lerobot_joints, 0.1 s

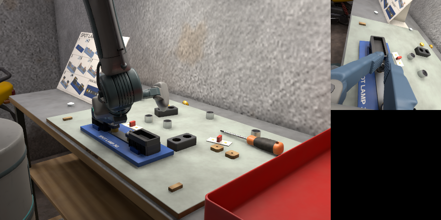R joints 46 36 132 66 62 7, 403 -95 74, 41 74 -53, 90 -43 9, 7. Torso joints 133. Base. Camera -69 -811 362, 65 69 -30, 73 -68 0
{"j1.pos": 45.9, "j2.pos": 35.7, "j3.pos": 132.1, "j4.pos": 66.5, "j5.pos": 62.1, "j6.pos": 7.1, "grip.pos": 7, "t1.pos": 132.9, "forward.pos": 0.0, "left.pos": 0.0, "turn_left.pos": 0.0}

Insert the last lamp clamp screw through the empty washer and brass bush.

{"j1.pos": 45.9, "j2.pos": 35.8, "j3.pos": 132.1, "j4.pos": 66.6, "j5.pos": 62.0, "j6.pos": 6.9, "grip.pos": 5, "t1.pos": 132.9, "forward.pos": 0.0, "left.pos": -0.1, "turn_left.pos": 0.0}
